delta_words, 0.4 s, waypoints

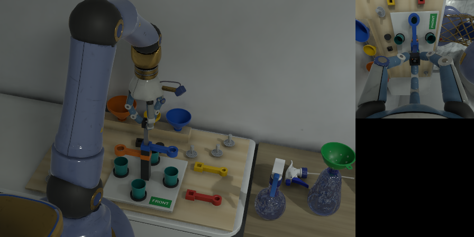R -37 906 1136, 2 100 0, -70 1 -71, 23, tips 0 -20 146, 18 9 146, -16 9 145. Base. Camera 1140, 3 62 78, 100 -5 0

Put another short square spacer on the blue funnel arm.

R down 12 near 1 tipaway 0 close 15t500509496i490490494m503498499 B500500500
